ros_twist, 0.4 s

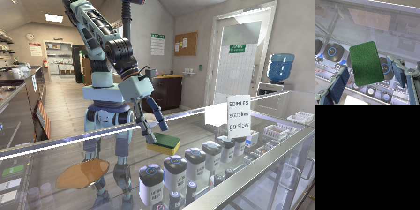R 506 464 1022, 11 48 -87, 97 -24 0, 84. Camera 945 547 1235, -94 -18 -27, -20 98 2

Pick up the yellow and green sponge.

twist: {linear: {x: -0.001, y: 0.026, z: -0.044}, angular: {x: 0.00, y: 0.00, z: 0.00}}
gripper: {position: 0.084}
